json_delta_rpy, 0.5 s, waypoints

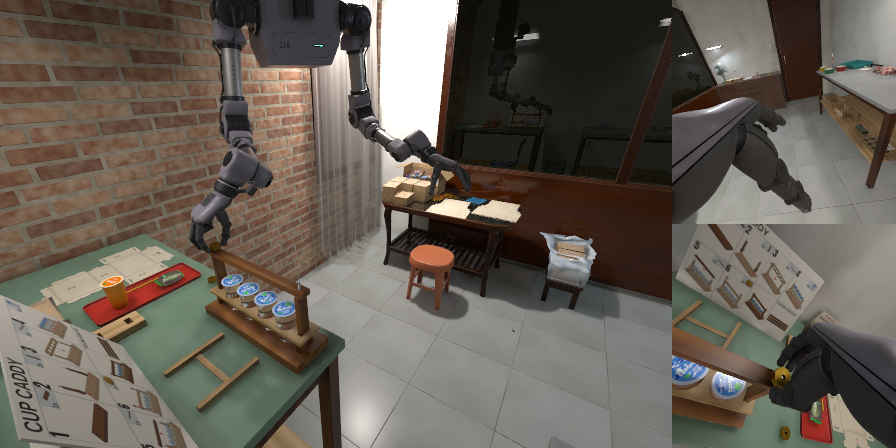R 391 -412 1009, -3 -2 -100, 26 -97 1, 32, tips 15 24 124, 23 70 125, 5 71 125, -12 41 60, -27 38 55. L 457 353 1050, 44 -22 -87, -75 -62 -23, 96, tips 15 12 123, 26 -105 124, 5 -106 125, -16 -106 122, -40 -102 103. Base. Camera 1192 -435 1380, -82 40 -40, 45 89 -3

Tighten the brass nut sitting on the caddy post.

{"right": {"position": {"x": -1.7, "y": 1.9, "z": 0.5}, "rotation": {"roll": 1.7, "pitch": -0.4, "yaw": 61.7}, "thumb": {"thumb_x": 0.1, "thumb_y": -0.2, "thumb_z": 0.0}, "index": {"index_x": -0.2, "index_y": 0.2, "index_z": 0.0}, "middle": {"middle_x": 0.0, "middle_y": 0.0, "middle_z": -0.4}, "ring": {"ring_x": 0.0, "ring_y": -1.1, "ring_z": 5.0}, "little": {"little_x": -0.1, "little_y": 0.4, "little_z": 4.2}}, "left": {"position": {"x": 0.4, "y": -0.1, "z": 0.2}}, "base": {"forward": 0.3, "left": 0.2, "turn_left": 0.0}}
